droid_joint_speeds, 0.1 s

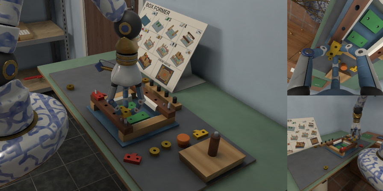R joints -36 23 -58 130 27 42 -43, 374 -94 118, -4 -3 -100, 100 3 -4, 30, tips 0 -23 147, 20 12 146, -19 12 147. Torso joints 580. Base. Camera 1 -744 609, 48 71 -51, 84 -54 3

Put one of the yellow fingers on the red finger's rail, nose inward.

[0.00, 0.11, -0.03, -0.03, 0.02, 0.00, 0.13, 0.90, 0.000, 0.000, 0.000, 0.000, 0.000, 0.000, 0.000, 0.000, 0.000, 0.000, 0.000, 0.000, 0.00]
